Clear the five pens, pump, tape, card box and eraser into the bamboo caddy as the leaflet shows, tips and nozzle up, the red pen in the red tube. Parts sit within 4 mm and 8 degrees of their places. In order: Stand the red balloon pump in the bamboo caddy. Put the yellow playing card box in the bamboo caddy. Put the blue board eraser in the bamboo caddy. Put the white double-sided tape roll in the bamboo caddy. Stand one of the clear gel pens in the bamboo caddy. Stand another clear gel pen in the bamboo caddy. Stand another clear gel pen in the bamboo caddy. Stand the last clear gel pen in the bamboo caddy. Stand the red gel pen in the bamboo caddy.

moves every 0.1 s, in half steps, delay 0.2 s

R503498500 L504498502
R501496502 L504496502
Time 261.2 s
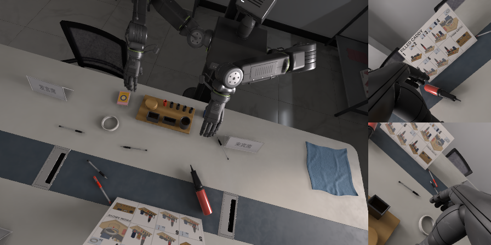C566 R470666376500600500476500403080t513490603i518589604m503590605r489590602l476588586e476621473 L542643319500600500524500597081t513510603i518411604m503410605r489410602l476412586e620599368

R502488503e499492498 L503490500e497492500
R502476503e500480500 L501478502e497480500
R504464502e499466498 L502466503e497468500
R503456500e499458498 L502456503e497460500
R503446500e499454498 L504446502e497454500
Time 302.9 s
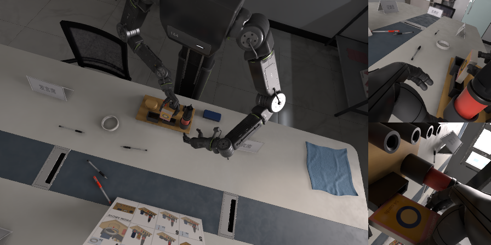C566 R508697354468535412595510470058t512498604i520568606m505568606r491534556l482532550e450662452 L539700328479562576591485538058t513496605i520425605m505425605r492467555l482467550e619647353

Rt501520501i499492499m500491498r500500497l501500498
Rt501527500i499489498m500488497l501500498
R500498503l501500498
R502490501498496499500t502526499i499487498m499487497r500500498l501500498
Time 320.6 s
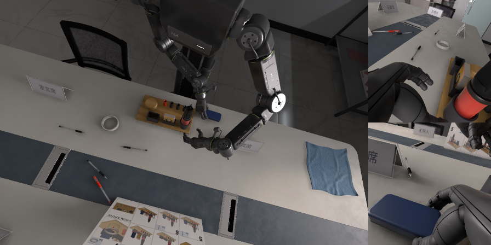C566 R567722369549586488477500403047t512509604i520569605m505569605r492534549l482533544e497669448 L539700328478562576591485538058t513496605i520425605m505425605r492467555l482467550e619648353

R484418500483478525500e473506495
R480416499482476530500
R476418500481474531500r499501499l500501500
R467424501480472533500
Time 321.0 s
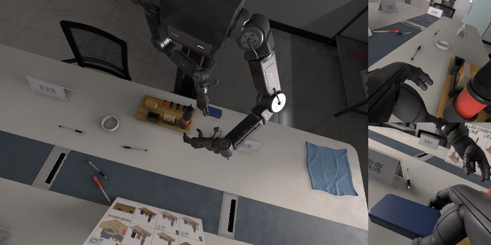C566 R564709369539591486487490401047t512509604i519569605m505569605r492534548l482534543e494669449 L539700328478561576591485538058t513496605i520425605m505425605r492467555l482467550e619648353

R458434503480472533500
R446446504480474533500
R438458504481474531500e432504484
R427468505481474531500
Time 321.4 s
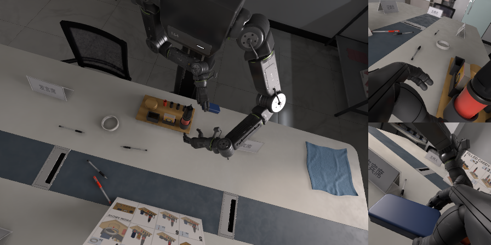C566 R558696368523595480507478403047t512509604i519569605m505569605r491535547l482535543e487670447 L539700328478561576591485538058t513496605i520425605m505425605r492467555l482467550e619648353

R421474506480472533500
R415480506480474533500
R414482508480474533500
R413482509480474533500
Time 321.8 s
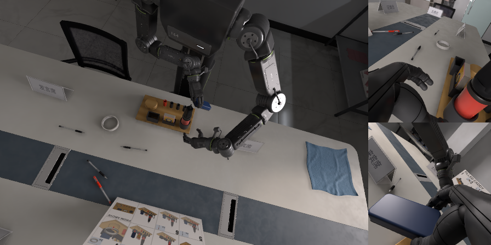C566 R544690369508595470528469409047t512509604i519569605m505569605r491535547l482535543e474670445 L539700328478561576591485538058t513496605i520425605m505425605r492467555l482467550e619647353

R413482509481474534500e397470493
R413482509480474533500e397462493
R413484506481474531500
R413484509481474531500
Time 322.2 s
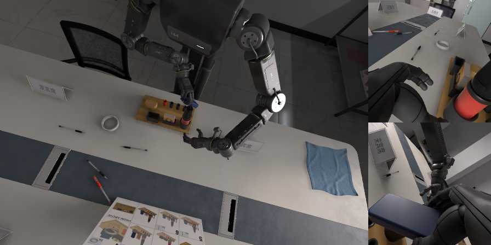C566 R528687370495591459549467420047t512509604i519569605m505569605r491535547l482535543e456666444 L539700328478561576591485538058t513496605i520425605m505425605r492467555l482467550e619647353

R413484509483474532500
R413484509481474534500
R413484509480474533500
R415486506480474533500
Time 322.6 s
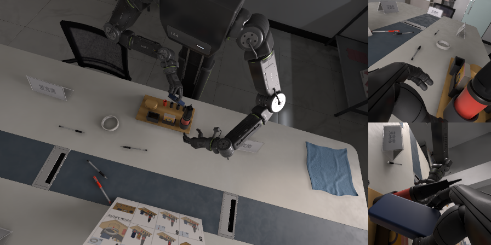C566 R512684370486584447568470433047t512509604i519569605m505569605r491535547l482535543e438657444 L539700328478561576591485538058t513496605i520425605m505425605r492467555l482467550e619647353

R418488503480474533500
R426494494480474533500
R437500485480474533500
R453508475481474531500
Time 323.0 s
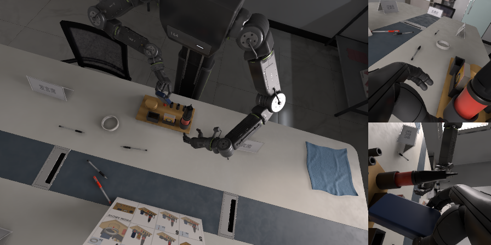C566 R497681370480572434583478450047t512509604i519569605m505569605r491535547l482535543e424644448 L539700328478562576591485538058t513496605i520425605m505425605r492467555l482467550e619647353

R466514466482476530500
R480520462485480527500
R490520460488482524500
R499520462489484519500e499508462
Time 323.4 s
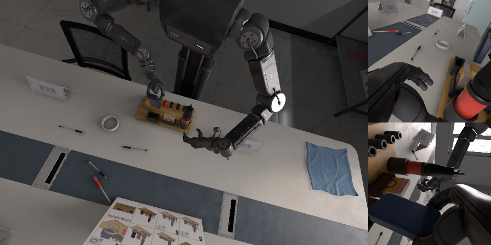C566 R488682365478560423593490466047t512509604i519569605m505569605r491535547l482535543e418636448 L539700328479562576591485538058t513496605i520425605m505425605r492467555l482467550e619647353

R503518466490486515500
R502514476494492510500
R502506489498496506500
R500502497
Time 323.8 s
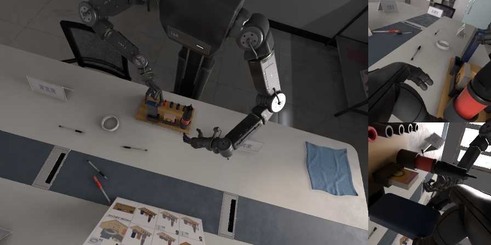C566 R488686358480552417597499475047t512509604i519569605m505569605r491535547l482535543e418637442 L539700328479562576591485538058t513496605i520425605m505425605r492467555l482467550e619647353

hold
hold
Rt500518497i500491499m500493499r500501500l500500499
hold
R503498503
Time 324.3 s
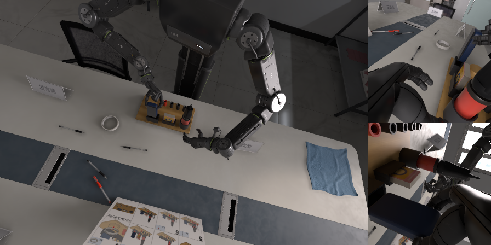C566 R488687356479551416597500476047t512509604i519569605m505569605r491535547l482535543e418638440 L539700328479562576591485538058t513496605i520425605m505425605r492467555l482467550e619647353

hold
hold
hold
R500504503500498497500t502516498
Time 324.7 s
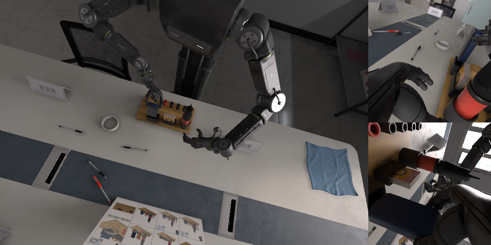C566 R488686357479551416597500476047t511510604i520569605m505570605r491536547l482535542e418638440 L539700328479562576591485538058t513496605i520425605m505425605r492467555l482467550e619647353

R500508503500498494500t502515498i499492499m500493499
R500512503t502514499
R500510500t501513499i499493500m500494500
R500510500
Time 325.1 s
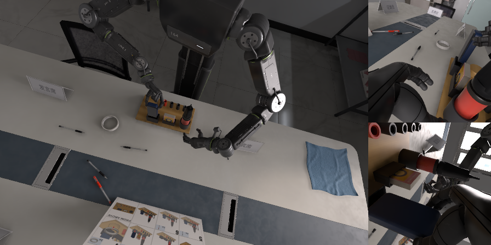C566 R488687357481551416597498477047t512510604i520569605m505570605r491536547l482535542e418638440 L539700328479562576591485538058t513496605i520425605m505425605r492467555l482467550e619647353

R502508501t501513499m500495499
R500510503t501512499
R500510503
R500514503
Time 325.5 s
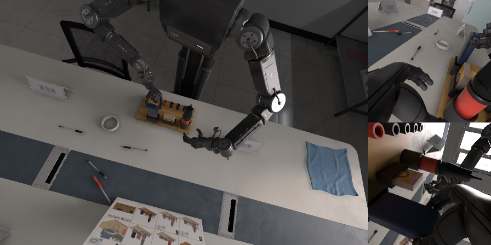C566 R488689356481551416597498477047t512509604i520569605m505570606r491536547l482535542e419639441 L539700328479562576591485538058t513496605i520425605m505425605r492467555l482467550e619647353

R500518503
R500522503
R499526502
R502532501
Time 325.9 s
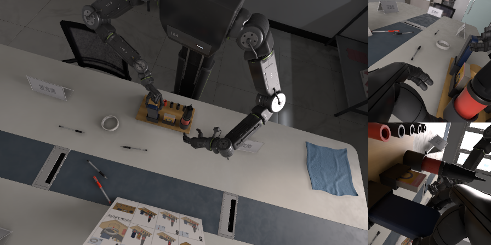C566 R488692357481551416597498477047t512509604i520569605m505569605r491536547l482535542e420640442 L539700328479562576591485538058t513496605i520425605m505425605r492467555l482467550e619647353

R502538501
R502538501
R500534503
R500520503
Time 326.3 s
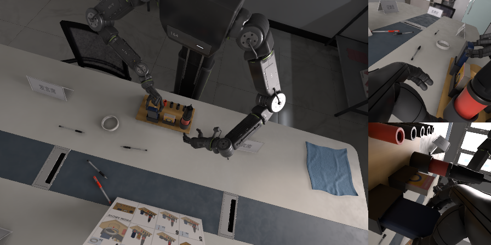C566 R488698356482551416597498477047t512509604i520569605m505569605r491536547l482535542e423644443 L539700328479562576591485538058t513496605i520425605m505425605r492467555l482467550e619647353

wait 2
Ri500494499
hold
Rt501509500i500495500m500497500
R500500503t500503500i500498500m500499500
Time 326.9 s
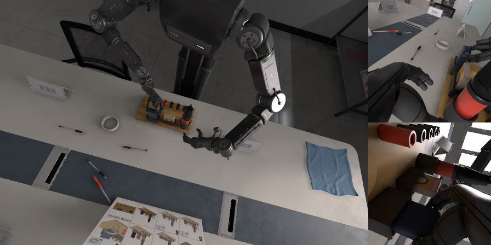C566 R488702356481551416597498477047t512509604i520569605m505570605r491536547l482535542e425646444 L539700328479562576591485538058t513496605i520425605m505425605r492467555l482467550e619647353

Rt500499500i499500500m500501500
R502498504t500499500i500501500m500501500
R502496507t500498500i500502500m500502500
R503488515t500498500i500503500m500503500
R505478525501500498500t500495500i500506500m500506500r500499501l500500501
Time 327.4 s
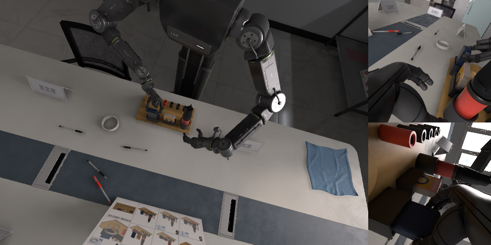C566 R488702357481551416597498477050t512507605i520570605m505571605r491536547l482535542e425646444 L539700328479562576591485538058t513496605i520425605m505425605r492467555l482467550e619647353

R501464533504502498500t500494500i500506500r500500503l500499503
R492450530508504497500m500504500r500498505l501499505
R466442515518508492500r500499503l500500504
R438446499526514485500r500498503l500500502
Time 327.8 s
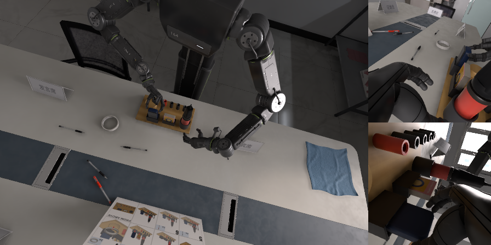C566 R489699360481552417597497477060t512503605i520576605m506576606r491536548l481534543e423644446 L539700328479562576591485538058t513496605i520425605m505425605r492467555l482467550e619647353

R410474488534516482500r500499503l500500501
R390506487537518482500l500500501
R379526488537518482500
R376534488537520482500r500500501l500500501
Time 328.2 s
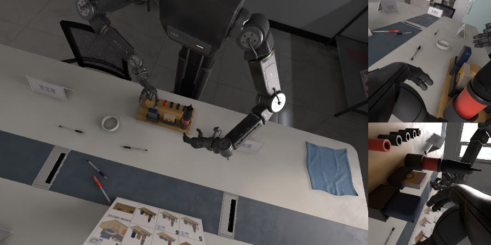C566 R479691362480565427595494469064t512501605i520578605m506578605r492534553l481534547e415631445 L539700328479562576591485538058t513496605i520425605m505425605r492467555l482467550e619647353

R376536488537520479500t500501500r500500501
R374536486537520479500
R374536486538520480500l501500501
R373534485538520483500
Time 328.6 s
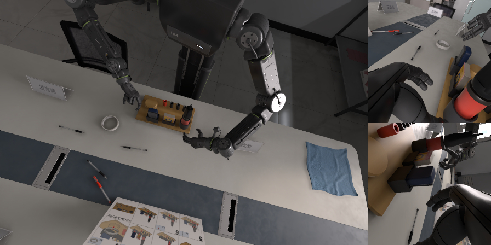C566 R457697360482582446590492457064t512501605i520578605m506578605r492533555l481534548e409619441 L539700328479562576591485538058t513496605i520425605m505425605r492467555l482467550e619647353

R377534483538520483500e495432393
R389530478537520485500l500499501e507454395
R421526472537518485500e515478400
R456520465536516486500e522490408
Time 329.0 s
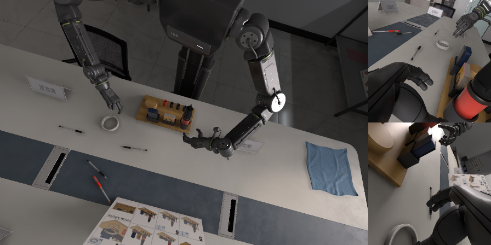C566 R435704357488594468583492445064t512501605i520578605m506578605r492533555l482534549e405606426 L539700328479562576591485538058t513496605i520425605m505425605r492467555l482467550e619647353

R491514461532514488500e524502417
R515508458525512490500e525504429
R527504463519510493500e522506445
R530500468514508493500e518506458
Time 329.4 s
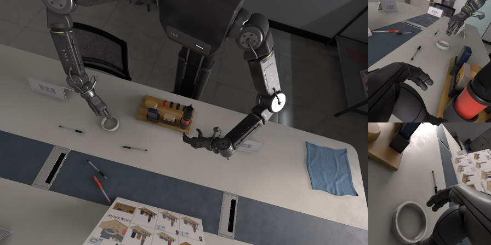C566 R425708352496599490576497435064t512501605i520578605m506578605r492533555l482533550e409603410 L539700328479562576591485538058t513496605i520425605m505425605r492467555l482467550e620647353

R521500481508504497500
hold
R503498500
R502498501
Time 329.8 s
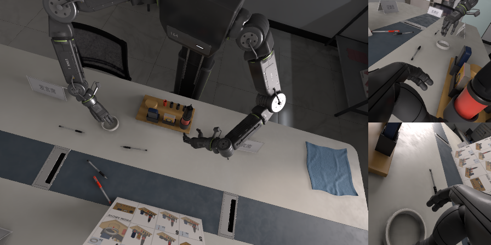C566 R429709346500600500573500431064t512501605i520578605m506578605r492533555l482533550e412604402 L539700328479562576591485538058t513496605i520425605m505425605r492467555l482467550e620647353

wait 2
Rt500496500i500505499m500502500r500500501
Rt500485497i499516495m499511497r500502513l501499504
Rt500475491i498525489m499522492r497522536l499506525
Rt499474487i498526486m498528487r497556538l495535538
